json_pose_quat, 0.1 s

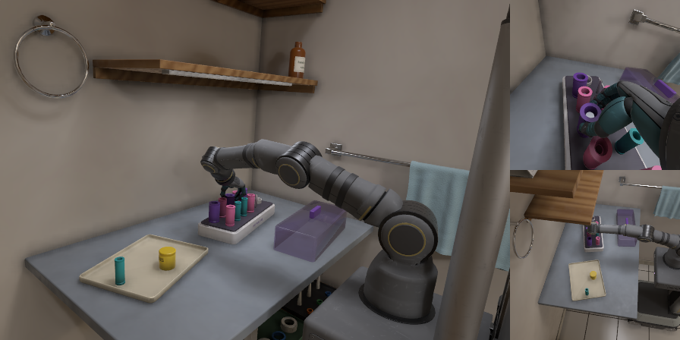R 664 -138 103, 46 -20 -86, -42 -91 -1, 34, tips 13 15 105, 17 62 106, 3 60 106. Base. Camera -79 692 466, 60 -77 -23, -78 -62 6
{"arm": {"position": [0.664, -0.138, 0.103], "rotation": [0.049, 0.943, -0.208, 0.257], "gripper": 0.034, "thumb": [0.013, 0.015, 0.105], "index": [0.017, 0.062, 0.106], "middle": [0.003, 0.060, 0.106]}, "base": [0.000, 0.000, 0.000]}

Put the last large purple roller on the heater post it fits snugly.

{"arm": {"position": [0.664, -0.139, 0.103], "rotation": [0.048, 0.943, -0.208, 0.257], "gripper": 0.043, "thumb": [0.014, 0.010, 0.105], "index": [0.017, 0.068, 0.106], "middle": [0.003, 0.068, 0.106]}}
